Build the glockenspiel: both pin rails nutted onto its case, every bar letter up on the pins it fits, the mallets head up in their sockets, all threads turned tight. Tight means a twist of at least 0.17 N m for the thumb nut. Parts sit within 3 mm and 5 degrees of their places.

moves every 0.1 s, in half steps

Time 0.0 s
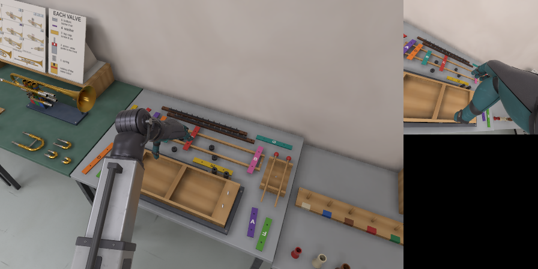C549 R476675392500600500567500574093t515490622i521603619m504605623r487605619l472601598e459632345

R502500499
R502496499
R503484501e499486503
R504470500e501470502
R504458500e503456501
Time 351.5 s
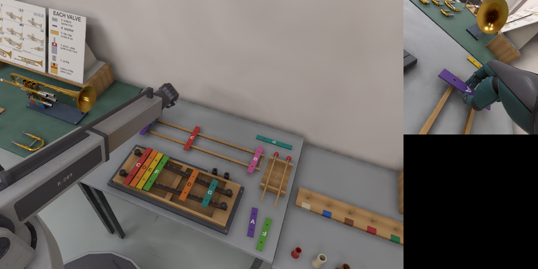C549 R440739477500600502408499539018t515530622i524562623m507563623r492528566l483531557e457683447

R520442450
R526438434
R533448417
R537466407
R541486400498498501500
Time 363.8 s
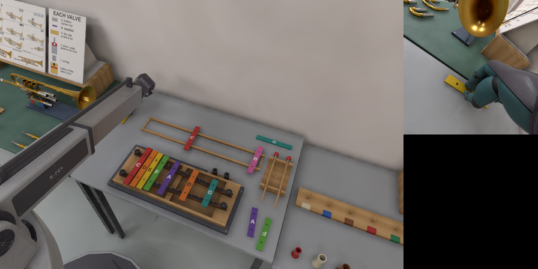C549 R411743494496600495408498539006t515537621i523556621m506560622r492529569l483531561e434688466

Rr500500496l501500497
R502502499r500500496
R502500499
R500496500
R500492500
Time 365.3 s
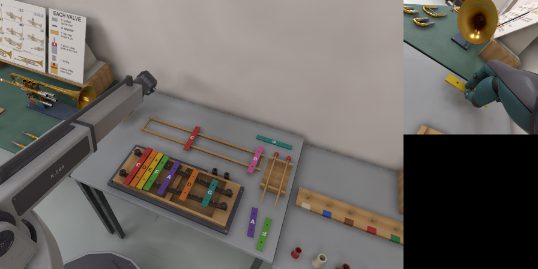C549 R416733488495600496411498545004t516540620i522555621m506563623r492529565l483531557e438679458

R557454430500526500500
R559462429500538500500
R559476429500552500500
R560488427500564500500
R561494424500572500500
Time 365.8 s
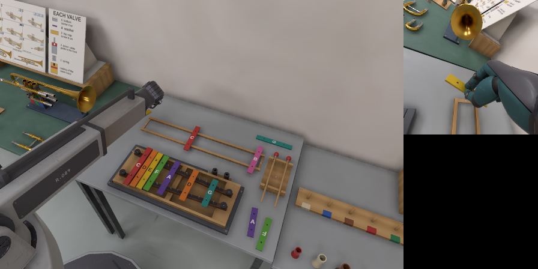C549 R431725469494600498435497576004t516540620i522555621m506563623r492529565l483531557e445671430

R560494427501572497500
R561496424501574497500
R561496424501572497500
R562496426501572497500
R562494426501574497500
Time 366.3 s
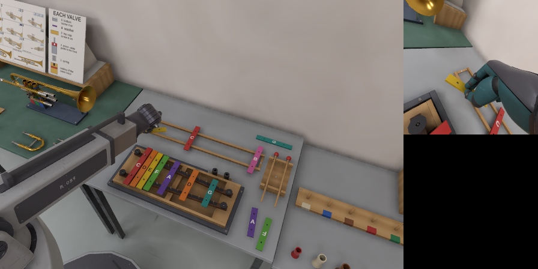C549 R445724452494600503489497599004t516540620i522555621m506563623r492529565l483531557e442669400

R560494427501574497500
R563496428499574498500
R565496431499574498500
R569496436498574496500
R571496439498574496500
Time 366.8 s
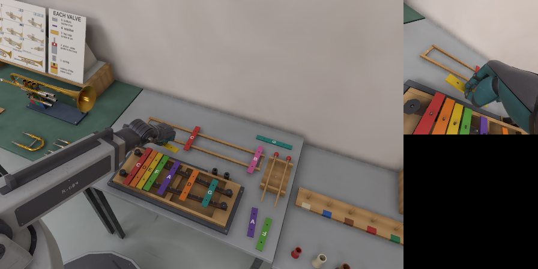C549 R463723431498600506558496581004t516540620i522555621m506563623r492529565l483531557e438667384

R572496441498574496500
R570496438497574495500
R568496434497574495500
R563496428496574497500
R559498419496574497500
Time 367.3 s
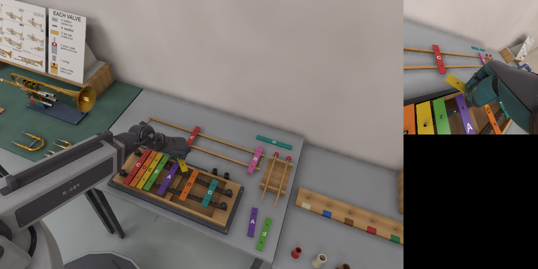C549 R480722414502600506596496528004t516540620i522555621m506563623r492529565l483531557e439666380

R556502413496572495500
R555508411496570495500
R557514415496570497500
R555514420496564497500
R537510451496540500500
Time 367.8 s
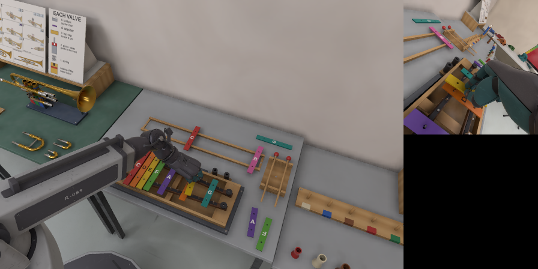C549 R493723393506600502596495472004t516540620i522555621m506563623r492529565l483531557e448668378

hold
R504502500497504499500
hold
hold
hold
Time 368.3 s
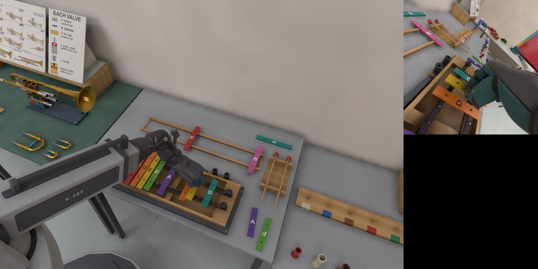C549 R496724389507600500592494461004t516540620i522555621m506563623r492529565l483531557e450669379

hold
hold
hold
R501502502
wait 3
R501506502501502502500
R502512504502504504500
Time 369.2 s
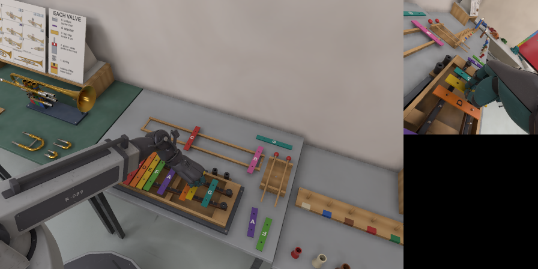C549 R496724389506600500592494461004t516540620i522555621m506563623r492529565l483531557e450669379

R501512502
hold
R502504499
R503506501
R503508501
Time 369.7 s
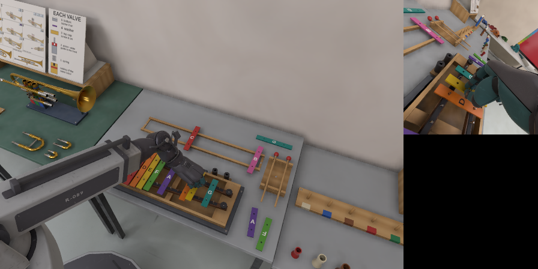C549 R496727389505600501591496459004t516540620i522555621m506563623r492529565l483531557e450671379

R503506501
R502506499
R500508500
Rm500492497r499500498
hold
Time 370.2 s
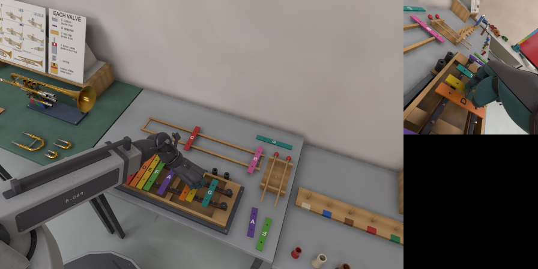C549 R495729389505600501591496459003t516541620i522555621m506563623r492529565l483531557e450672380

hold
hold
R503500501
hold
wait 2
R500504500
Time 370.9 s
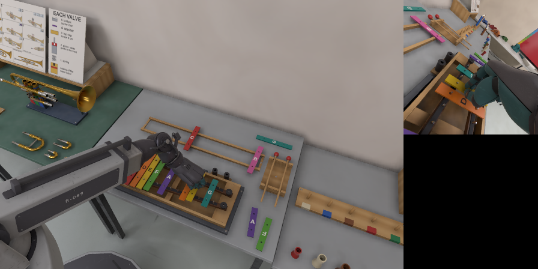C549 R496729390505600501591496459003t516541620i522555621m507563624r492528565l483531557e450672380

R500506500
hold
R503502501
hold
hold
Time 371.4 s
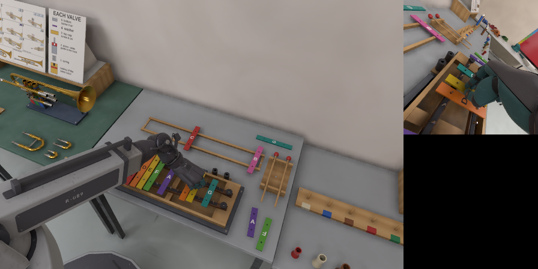C549 R496730390505600501591496459003t516541620i522555621m507563624r492528565l483531557e451673380

hold
Rt500503498i501502500m499494497r500501502l500500502
Rt500496500i501506501m499498498r500500503l500501509
Rt499491502i501508502m500501500r500501509l500501509
Rt499491502m500502500l500501510
hold
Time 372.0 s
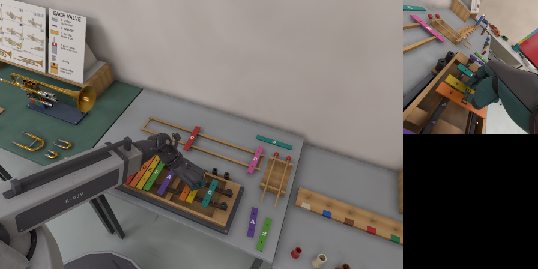C549 R496729390505600501591496459014t515533621i523563623m506563623r492529573l482531566e451673380

Rm500501500r499501503
Rr499501503l500501502
Rl500501502
Rr500501501
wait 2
R499484507t500497500i500504500m500503500
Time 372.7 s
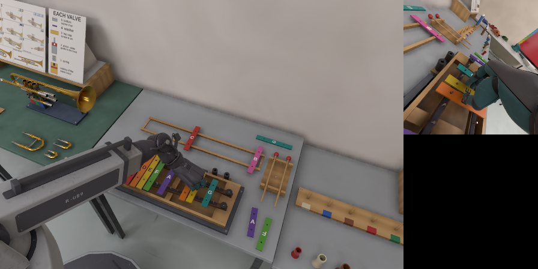C549 R496729390505600501591496459018t515531622i524564623m506564623r491531578l481532570e451673380

R498470519t500494500i500507500m500506500
R490474549i500506500
R482486582
R478496602499502503500
R476500607
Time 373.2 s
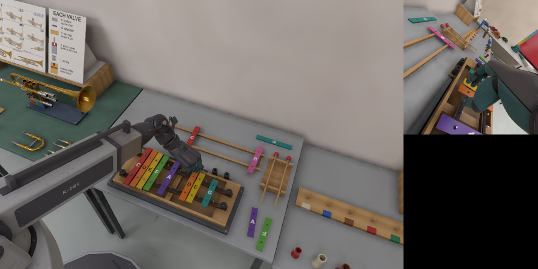C549 R491724408504600500591496458030t514525622i524570623m506570623r491531578l481532570e449669394

R476504607
R475502610502500504500
R477502609500502504500
R477502609500502504500
R475502610
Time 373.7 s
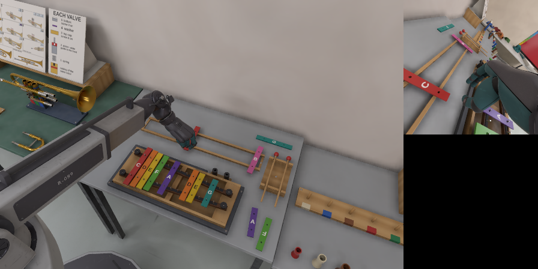C549 R484725436502600499590498457030t514525622i524570623m506570623r491531578l481532570e446670421

R474502608502500504500
R476502607502502504500
R478500602
R486500564
R495500522501500502500
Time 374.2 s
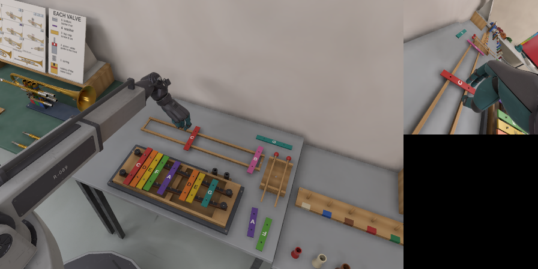C549 R479725459501600499590499456030t514525622i524570623m506570623r491531578l481532570e443671445

hold
hold
hold
hold
R504500498
hold
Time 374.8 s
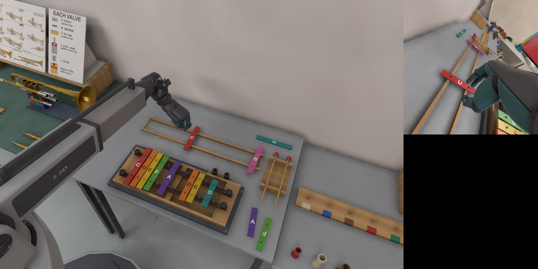C549 R479725459500600500590500456030t514525622i524570623m506570623r491531578l481532570e443671445

hold
hold
B501498500
B504491500
R504500498 B508480500
B511470500
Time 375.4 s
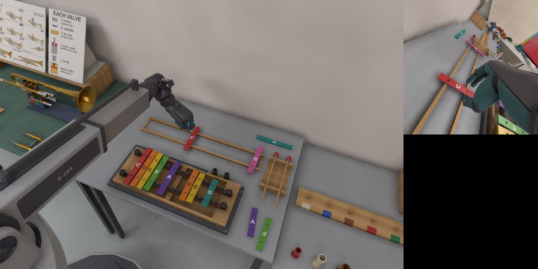C549 R484725457500600500590500456030t514525622i524570623m506570623r491531578l481532570e447670443

B515460499
B518453499
B521445500
B522441500
B524436499
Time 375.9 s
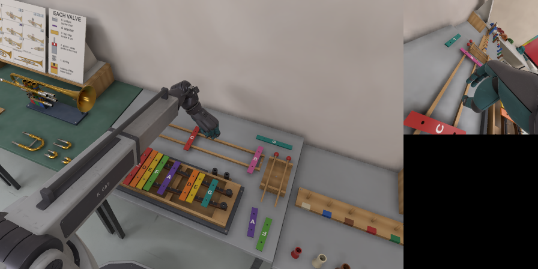C549 R512725445500600500590500456030t514525622i524570623m506570623r491531578l481532570e473670433

B525435499
B525435500
B524437500
B522441499
B520447499
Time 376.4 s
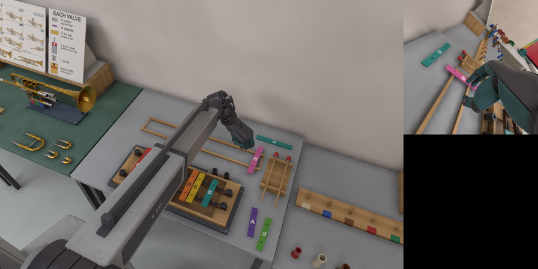C549 R545725432500600500590500455030t514525622i524570623m506570623r491531578l481532570e506671420

B517455500
B514463500
B510473500
B506484500
hold
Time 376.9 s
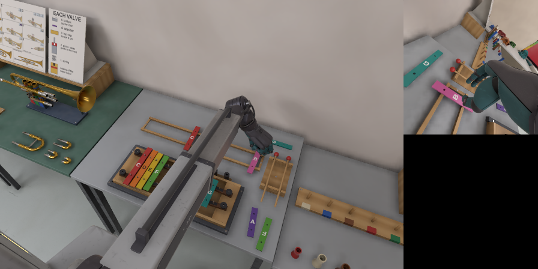C549 R560725426500600500590500456030t514525622i524570623m506570623r491531578l481532570e523670413

hold
hold
hold
hold
R504530500
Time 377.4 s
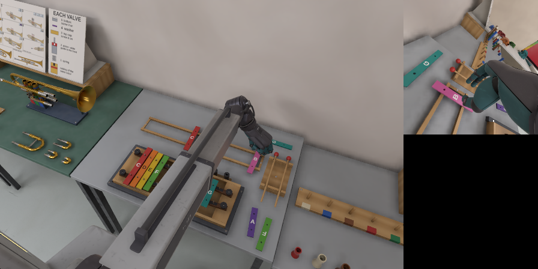C549 R559725427500600500590500456030t514525622i524570623m506570623r491531578l481532570e523671413

R506556499
R506548499
hold
hold
hold
hold
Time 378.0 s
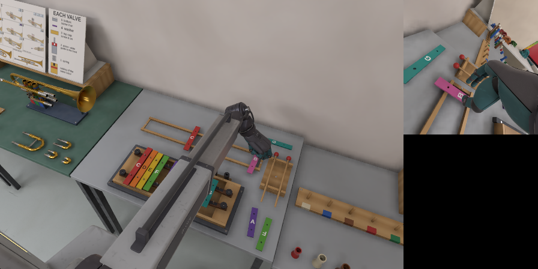C549 R560733427500600500590500455030t514525622i524570623m506570623r491531578l481532570e524677413

R496514502500498500500
R493526503
R495532503502498499500
R496532502
R500528500
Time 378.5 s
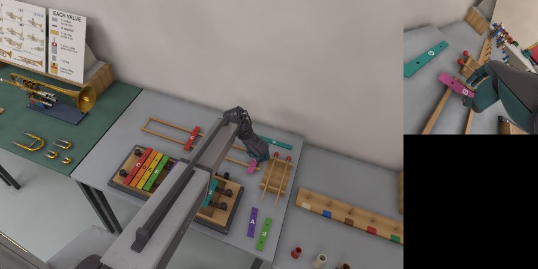C549 R558739427500600500590500457030t514525622i524570623m506570623r491531578l481532570e522683413

R502520499
R502510499
hold
hold
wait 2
Rt501504500i500495500m500497500
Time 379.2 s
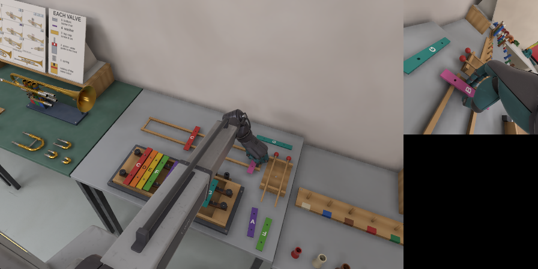C549 R558742427500600501590500457030t514525622i524570623m506570623r491531578l481532570e522685413

Rt501505500i500494500m500495500
Ri500493499m500495500
Rt500504500i500493499m500495500
Rt500499500i500499500m500495500
Rm500497500
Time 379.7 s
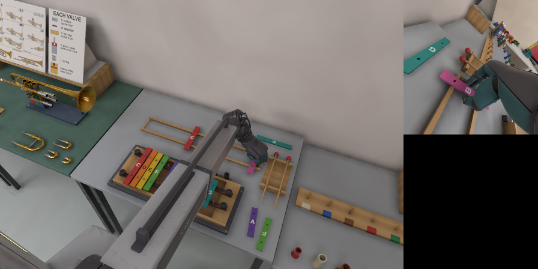C549 R558742427500600501590500457021t515528622i524564623m506564623r491531578l481532570e522685413

Rt501507498i499497500m500498499r500500499l501500499
Rt502516495i499493498m500495497r500499496l502499496
Rt502520493i499491497m500492496
Ri499491498r500499496l502499496
Rt501517494m499491497r500499496l502500496
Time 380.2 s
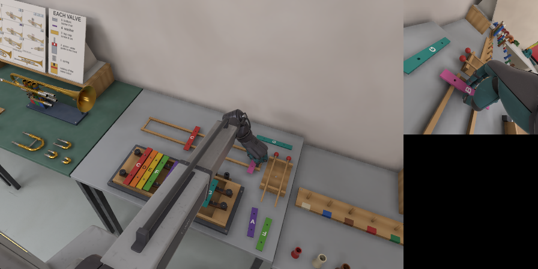C549 R558742427500600501590500457018t515530621i524564623m507564623r492530574l483531565e522685413

Rr500499496l501500496
Rr500499496l501499496
Rr500499496l501499496
Rr500499496
Rr500499496l500500498
Rr500500496
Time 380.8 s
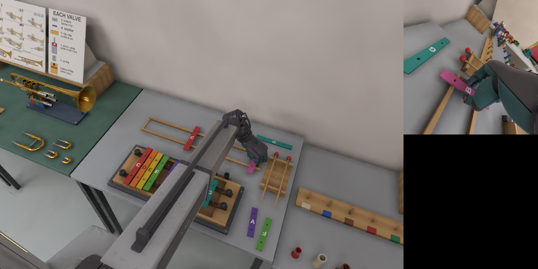C549 R558742427500600501590500457018t515530621i524563623m506563623r492528568l483530559e522685413

R502494499
R500482500r500500497l500501499
R491466495
R472450487m500491496r500500497
R449442478
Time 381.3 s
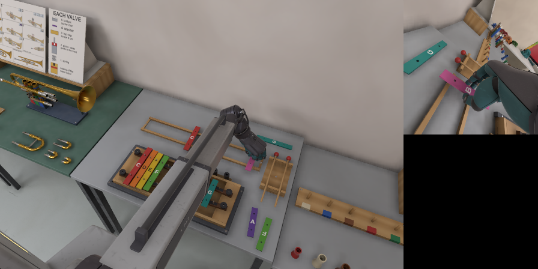C549 R554734426500600501590500457018t515530621i524563623m506563623r492529565l483531557e520679412

R431438471
R416448465
R406470461499498503500
R400486457
R395494457
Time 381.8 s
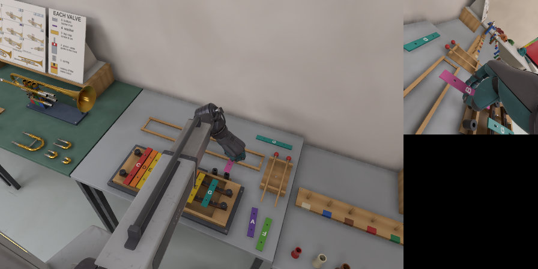C549 R530725416500600501591500458018t515530621i524563623m507563623r492529564l483531557e500670402

R395496457500498500500
R393496458
R397496456499498503500
R395498457499498503500
R395498457499498503500
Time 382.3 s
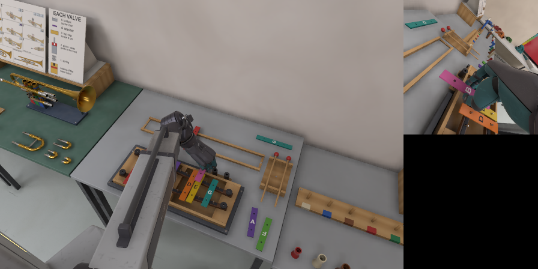C549 R502724405501600501591500459018t515530621i524563623m507563623r492529564l483531557e476668389

R395500457498498501500
R395506457498498501500
R395516457499498503500
R420516467
R461510483t503517495i498491498
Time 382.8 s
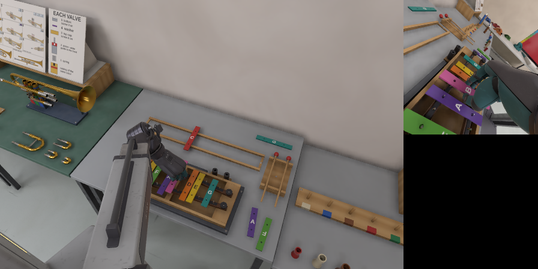C549 R477726395501600501592500461018t515530621i524563623m507563623r492529564l483531557e454669379

R492504497
hold
hold
hold
R501508502499500503500
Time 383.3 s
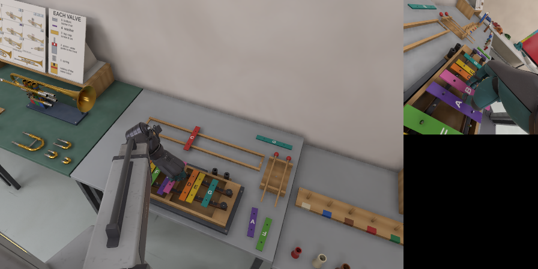C549 R477726395500600501592501461018t516530622i523563623m507563622r492529564l483531557e453669378

R499514503500502504500
R499512503
hold
R503504501
R503506501t501518494i500491498m499492497
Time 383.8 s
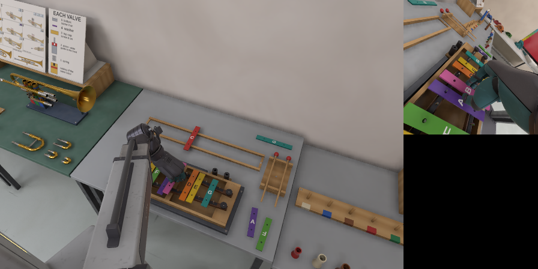C549 R476729396498600501592502460018t516530622i523563623m507563622r492529564l483531557e453671379

R502506499
R502506499
R502508499
R502508499500500500500
R502508499
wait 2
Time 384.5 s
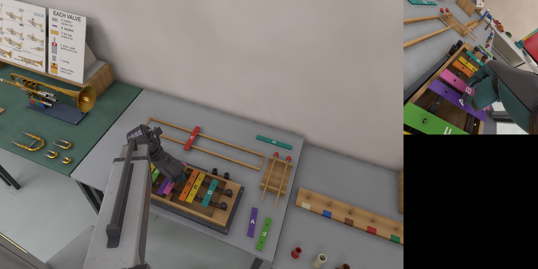C549 R476730396498600501592502460018t515530622i524562623m506563622r492529564l483531557e453672379

hold
hold
R504498500499498503500
R506490499497496504500
R505492497497496504500
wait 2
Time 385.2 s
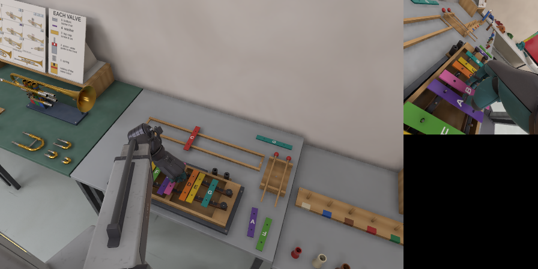C549 R477728395496600500592503462018t515530622i524562623m506563622r492529564l483531557e454671379

hold
hold
R506498499503502501500
R505498497504504500500
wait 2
R503504501
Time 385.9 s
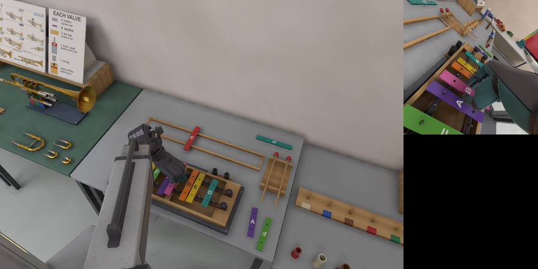C549 R477728395496600502592504460018t515530622i524562623m506563622r492529564l483531557e454670378

R504506500
R504508500
R503508501
R502506499
R502504499
